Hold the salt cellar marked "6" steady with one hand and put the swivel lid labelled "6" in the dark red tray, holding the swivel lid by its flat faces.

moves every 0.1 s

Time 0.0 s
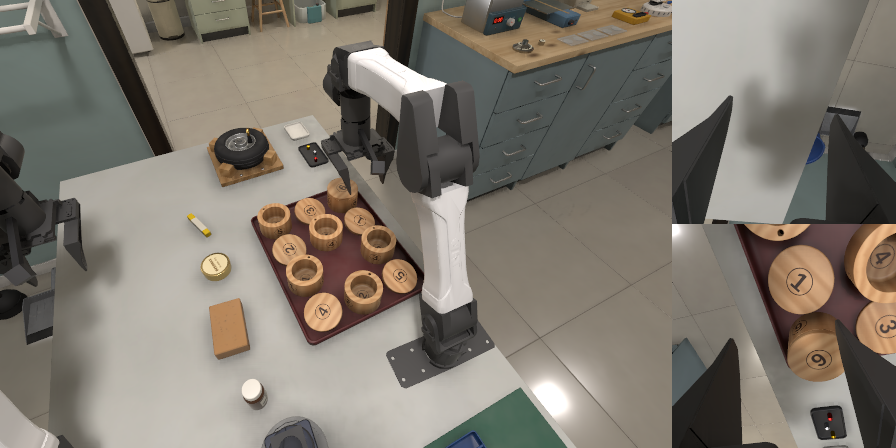C549 R515631389499600500407499462075 L377631332500600500408500462075

R500500500500500500460 L500500500500500500460
R499500502501502502460 L503502507502499500460
R497499506504504505460 L507505518504498501460
R494498511507508509481 L512508530507496501460
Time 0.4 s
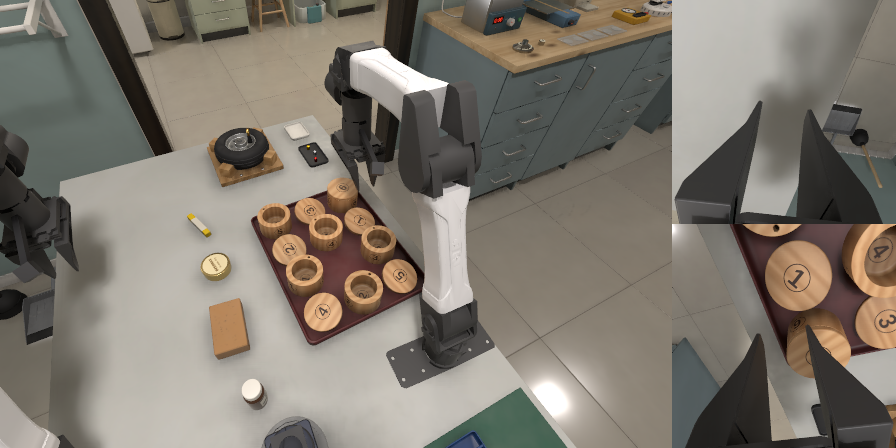C549 R514631390495600503406497465029 L379632335500600503408501460022

R492497515509511512500 L518509540510495501467
R490497518510512514500 L523510546512494500500
R490496520510513515500 L528510548512494499500
R491496521510513516500 L531509548512494498500
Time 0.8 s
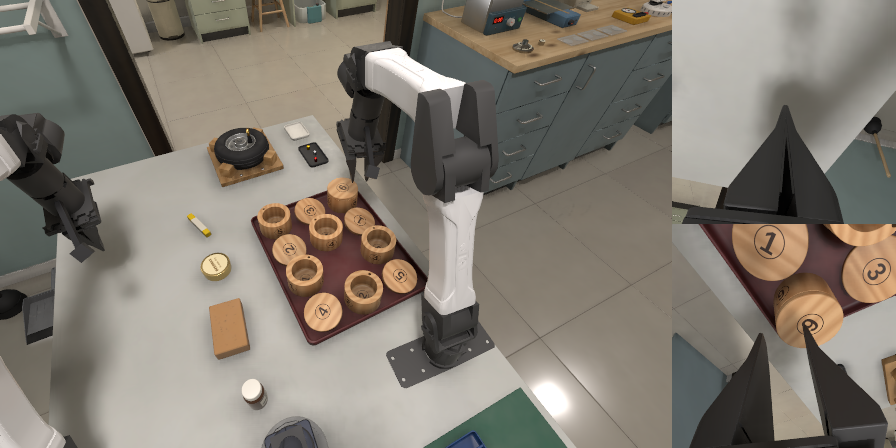C549 R511630397480596517404484479029 L387635352499599517411507455000

R492495521509513517500 L533507547512494498500
R492495522509512517500 L535506546512494497500
R493495523508512517500 L537505544512494496500
R495495523508511518500 L539505542512495495500
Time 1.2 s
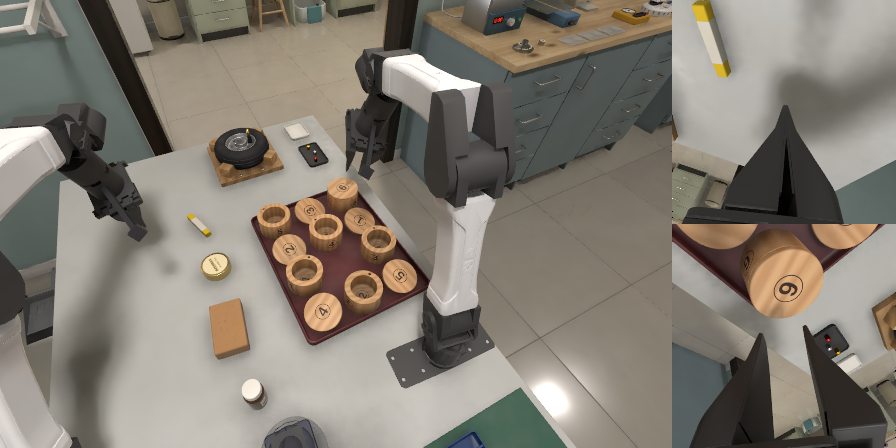C549 R508629405464588531407465491029 L400637368500595532415517450000

R496495522508511518500 L540504541512495494500
R497495522508511519500 L542503540511496493500
R499495522507510519500 L544502539511496492500
R501496521506509519500 L545501536511496492500
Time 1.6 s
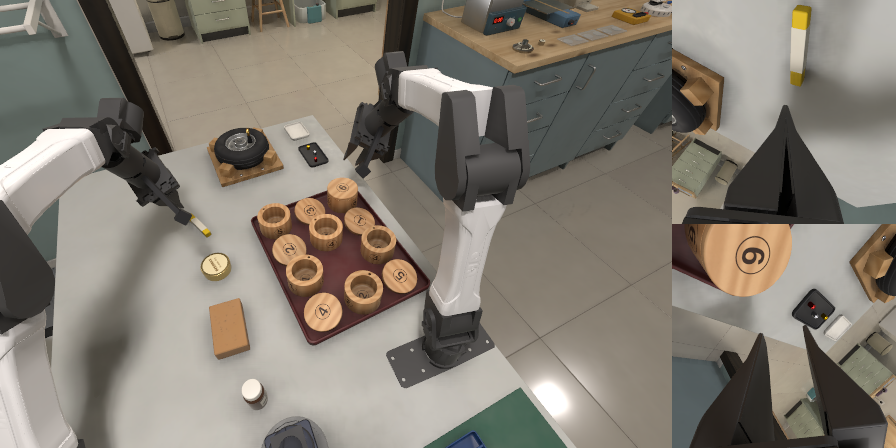C549 R508628413450574544417444499029 L416638382506589545420531449000

R503496520506509520500 L546500534510496491500
R505497518505508520500 L547499532510497491500
R507498516505507521500 L549498530510497490500
R509499513505507521500 L551498527509498489500
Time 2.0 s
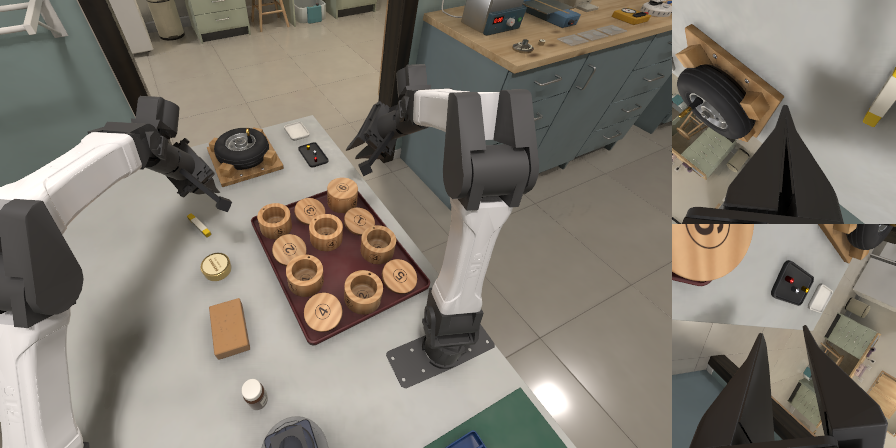C549 R510627419438557554434425502029 L433638394514581556427547451000

R512500509504506521500 L552497525509498489500
R515501504503504521500 L553496522508498488500
R516501499503503521500 L553495520508499488500
R518502492503501522500 L555494517507499487500
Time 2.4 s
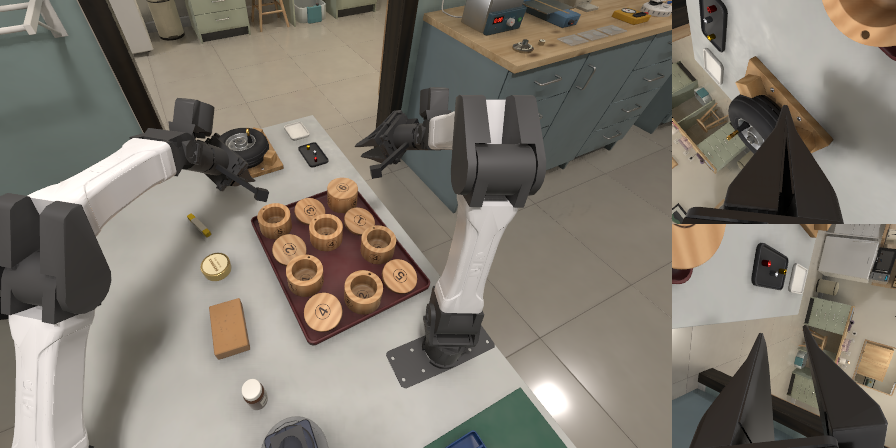C549 R516628420429537560456410502029 L452636402524572565435561455000

R521502485503500522500 L555494515507500487500
R522502475503498521500 L556494513506500486500
R523502465502496520500 L557495511506500486500
R520507456502494520500 L556496509505501486500
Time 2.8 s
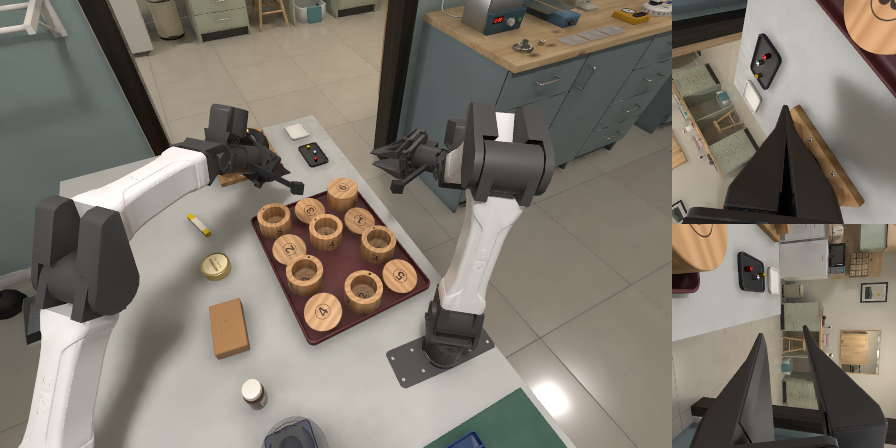C549 R524629410420515558481402499029 L472634406535562570447575460000

R513516450501492518500 L554497506505501487500
R502521459500492513500 L548500504504501489500
R492522478500495507500 L536503504503501491500
R490516494 L524504503501501494500
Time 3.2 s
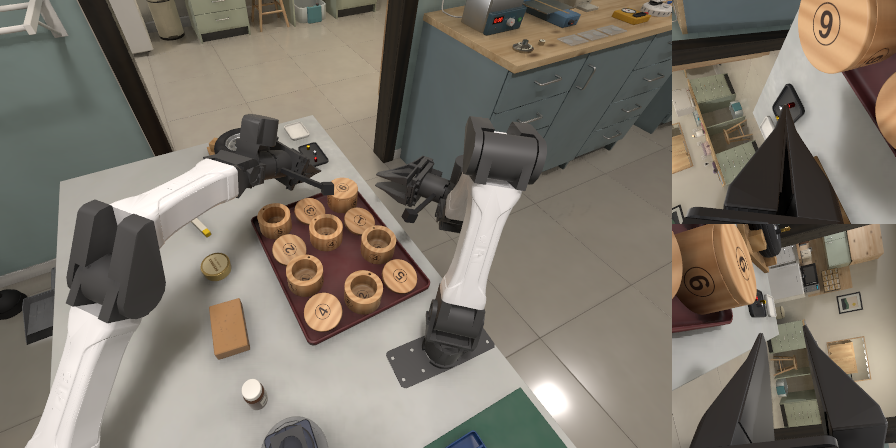C549 R524637398414502552496400498029 L488635408544554572457583464000

R493509499501499501500
hold
hold
R499502501 L501501501
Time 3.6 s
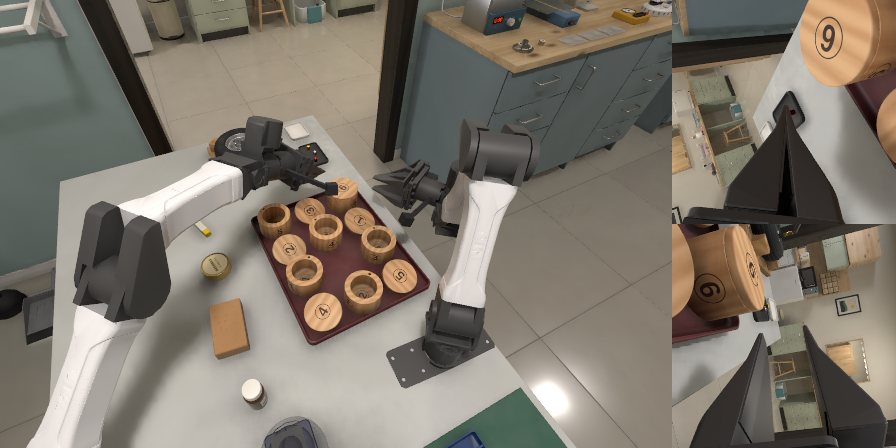C549 R523638398414502551497400498029 L490635408544554572457583464000

R496507503501497499500 L502506505500502500500
R492513504502495499500 L503512510500503501500
R489516504502494499500 L504518511
R488515504502494499500 L503521509
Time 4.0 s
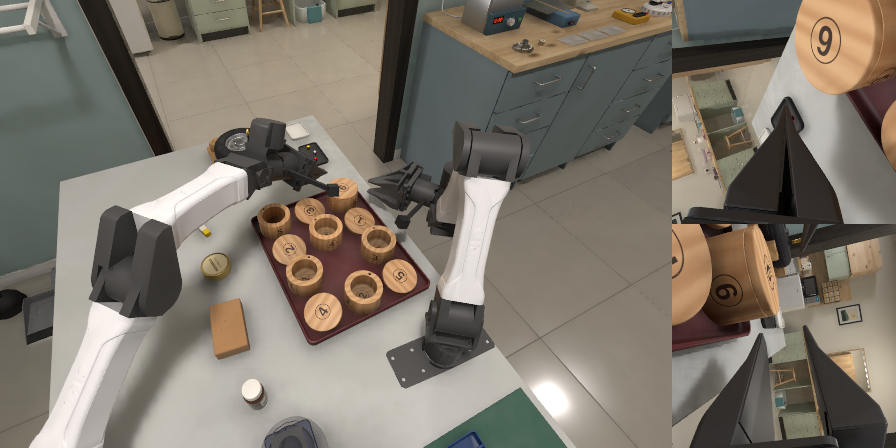C549 R520643399411502546496400496029 L491640411546554571456583465000

R488510504 L502520507
R489507503501497500500 L501516505500501500500
R491504502501498500500 L501511503
R494503502 L501508502
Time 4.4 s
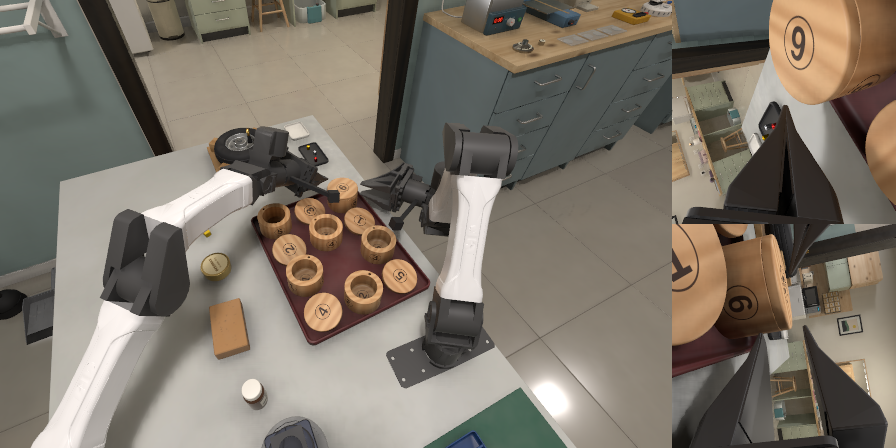C549 R516645400410501543496400495029 L491645413546555570456582465000

hold
L500503501
hold
hold
R498500502501500499500 L501503500
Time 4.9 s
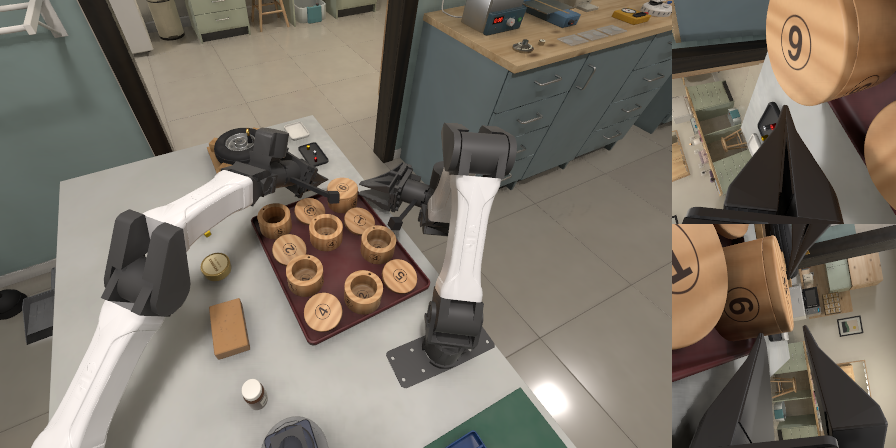C549 R516645400410501543496400495029 L491646413546554570456583465000

R496499504502500499500 L502504499500501500500
R495499504 L503503499
L503499497
L502498492
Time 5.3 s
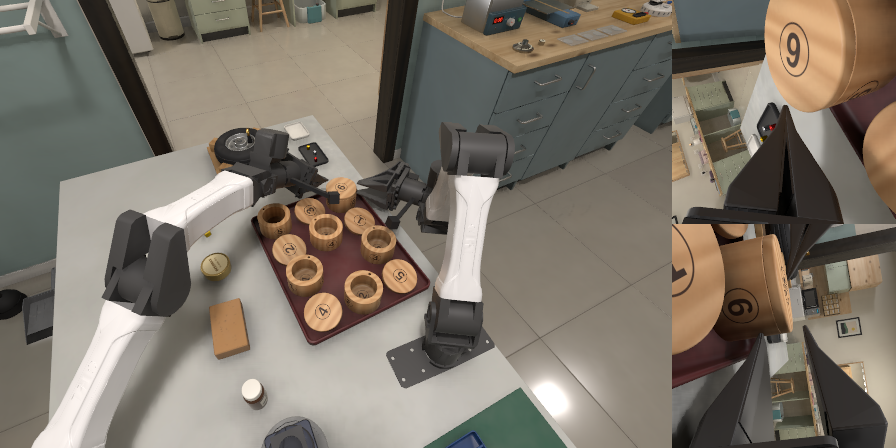C549 R515645401409501542495400493029 L492646412546554570456583465000

L502499486
L505498481
L509498477
L514498477
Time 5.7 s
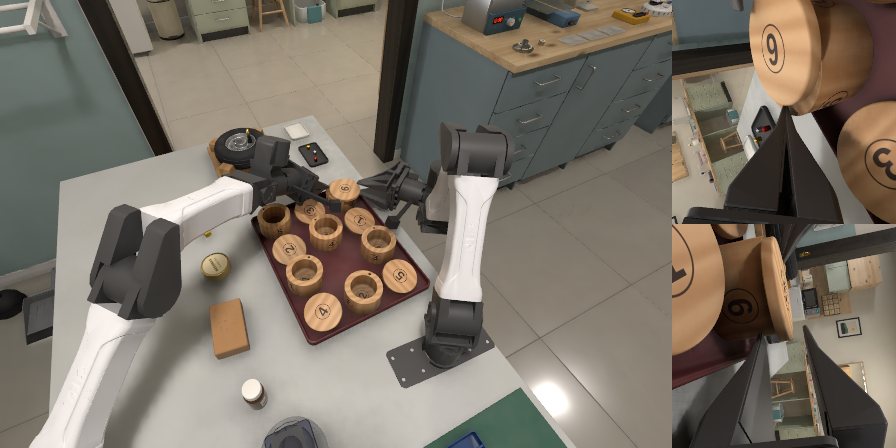C549 R515645401409501542495400493029 L493646406546555570455582465000

L518498479
L522501483
L524503487
L526502493
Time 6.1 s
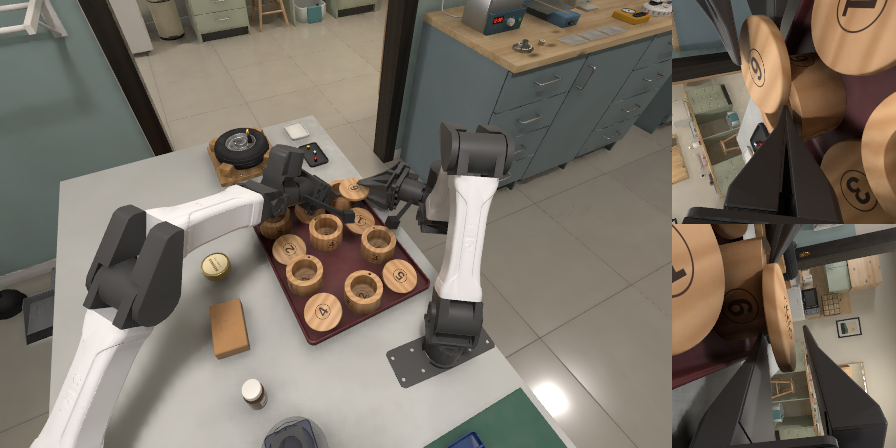C549 R515645401409501542495400493029 L500647399546555570455582465000

L526501497
L522501499
L517502499
L510502499
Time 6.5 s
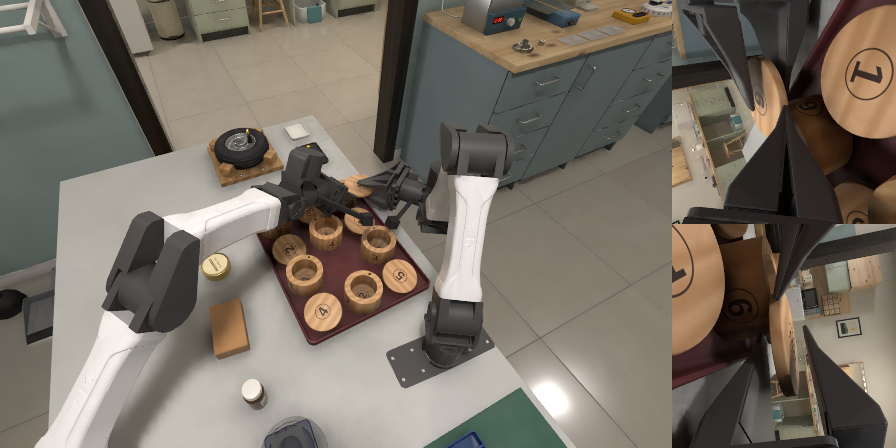C549 R515645401409501542495400493029 L509647399547554570456583466000

hold
L501502500
hold
L500502500
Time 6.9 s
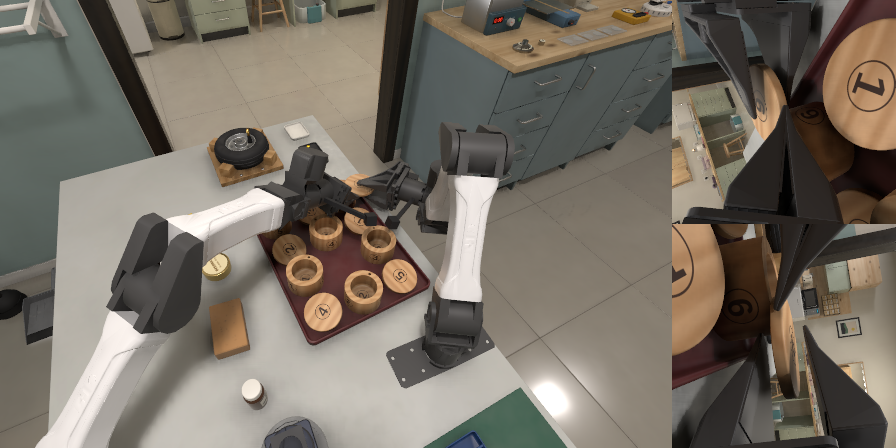C549 R515645401409501542495400493029 L510647399547554570456583466000

hold
L498497499500499503500
L496489498501499505500
L492487501504499510500
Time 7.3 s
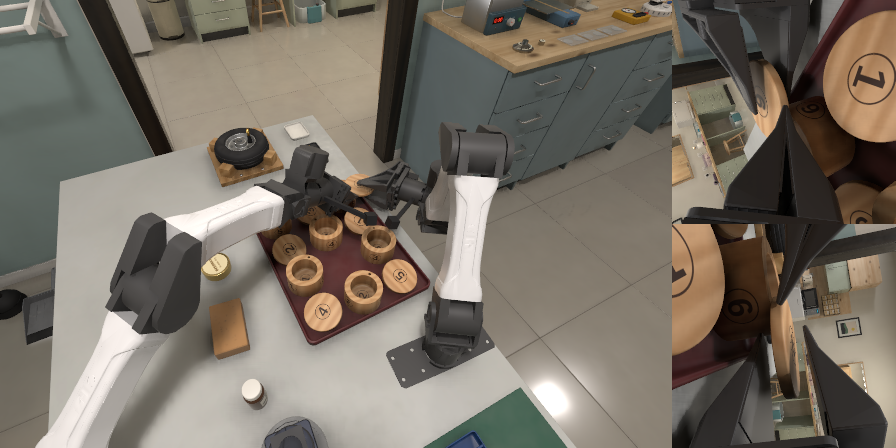C549 R515645401409501542495400493029 L509645398544555571452581466000

L489488505507499514500
L487491508509499516500
L486491508510499517500
L485489508510499518500
